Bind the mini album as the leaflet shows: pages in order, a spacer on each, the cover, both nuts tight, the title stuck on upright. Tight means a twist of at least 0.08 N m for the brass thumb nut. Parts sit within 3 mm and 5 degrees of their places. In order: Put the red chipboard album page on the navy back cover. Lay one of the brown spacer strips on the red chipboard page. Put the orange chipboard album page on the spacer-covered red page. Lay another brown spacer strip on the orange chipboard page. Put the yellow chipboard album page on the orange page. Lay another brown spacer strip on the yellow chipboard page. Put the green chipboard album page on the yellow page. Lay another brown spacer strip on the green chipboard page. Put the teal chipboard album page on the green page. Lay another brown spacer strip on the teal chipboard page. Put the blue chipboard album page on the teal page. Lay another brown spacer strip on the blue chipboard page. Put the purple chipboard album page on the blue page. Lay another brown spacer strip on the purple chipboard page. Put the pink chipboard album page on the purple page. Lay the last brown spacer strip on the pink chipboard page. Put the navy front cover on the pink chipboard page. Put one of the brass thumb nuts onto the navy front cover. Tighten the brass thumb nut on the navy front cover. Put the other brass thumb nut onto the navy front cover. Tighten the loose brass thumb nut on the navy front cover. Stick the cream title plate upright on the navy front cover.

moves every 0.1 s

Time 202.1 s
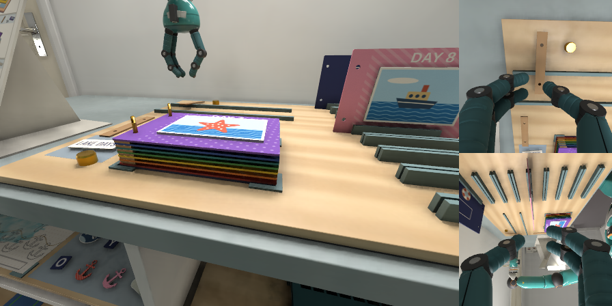C525 R593469313431571516477500403028t500477646i512522646m488522646e632446231 L471504383500600500597500474018t500518645i512483646m488483646e433443318 E513525

hold
hold
hold
B500500495
B500500481
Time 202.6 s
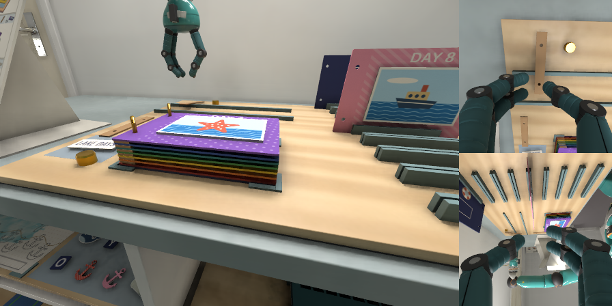C525 R593469313431571516477500403028t500477646i512522646m488522646e632446232 L471504383500600500597500474018t500518645i512483646m488483646e433443318 E513525

B500500464
B500500454
B500501457
B500501471
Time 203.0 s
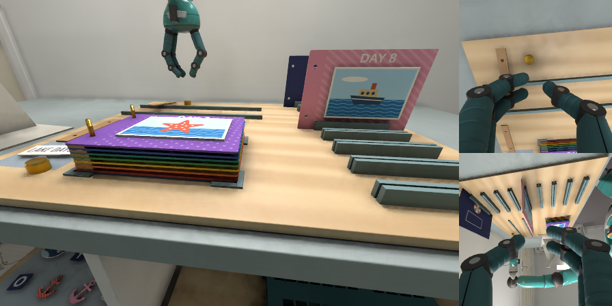C525 R593469313431571516477500403028t500477646i512522646m488522646e632446232 L471504383500600500597500474018t500518645i512483646m488483646e433443318 E513525

hold
hold
R500500500
hold
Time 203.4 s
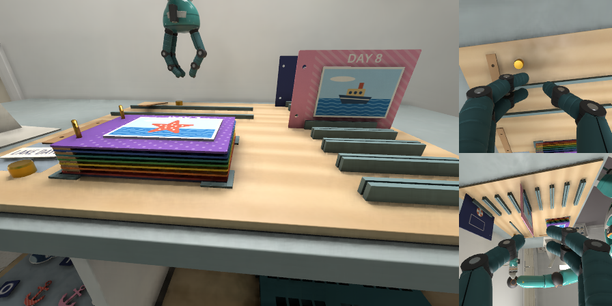C525 R593469313431571516477500403028t500477646i512522646m488522646e632446232 L471504383500600500597500474018t500518645i512483646m488483646e433443318 E513525

L500500500
hold
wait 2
Le503494499
Le505489497
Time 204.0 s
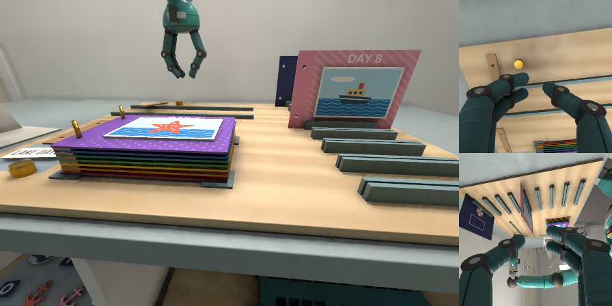C525 R593469313431571516477500403028t500477646i512522646m488522646e632446232 L471504383500600500597500474018t500518645i512483646m488483646e434443318 E513525

L501499500e506489497
Le506490497
Le508490498
Le508491498
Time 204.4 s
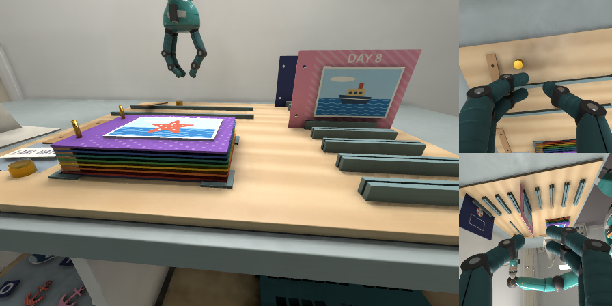C525 R593469313431571516477500403028t500477646i512522646m488522646e632446232 L471504383500600500597500474018t500518645i512483646m488483646e437438316 E513525

hold
hold
hold
R493503505500498500500 L489500497500498500500
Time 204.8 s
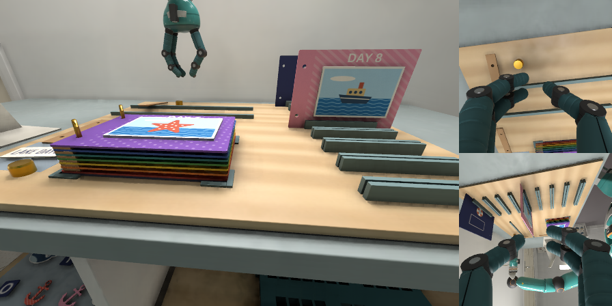C525 R593469313431571516477500403028t500477646i512522646m488522646e632446232 L471504383500600500597500475018t500518645i512483646m488483646e438437316 E513525

R486507512500496500500 L477500494500495500500
R476512520500494500500 L462500492500493500500
R470517524500493500500 L454501489500491500500
R472525523500493500500 L459501490500492500500
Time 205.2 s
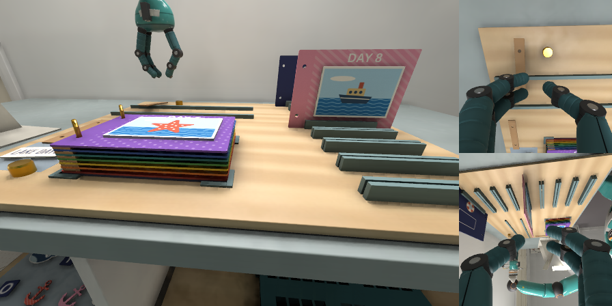C525 R582475322430571509487500401028t500477646i512522646m488522646e629449242 L454504379500600500599500486018t500518645i512483646m488483646e424432313 E513525

R478531518501495500500 L471500493500494499500e470502492
R486529511501497500500 L486500496e482505497
R492521506500498500500 L495500498e492504499
R497511503
